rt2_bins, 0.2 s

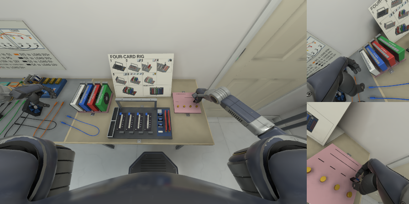R 507 -305 42, 0 0 -100, 100 -1 0, 7, tips 15 31 125, 16 62 126, 6 44 74, -10 40 66, -21 39 60. L 391 531 208, 0 0 -100, -100 0 0, 37, tips 15 -21 124, 24 -73 125, 7 -73 125, -10 -40 66, -22 -39 60. Base. Head 0 57. Camera 102 1 646, 54 0 -84, 0 -100 0

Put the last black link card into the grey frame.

0 128 128 128 128 128 128 255 128 131 128 128 126 128 128 128 128 128 128 128 128 128 128 128 128 128 128 128 128 157 128 128 128 128 128 128 128 128 128 128 128 128 128 128 128 128 128 128 128 128
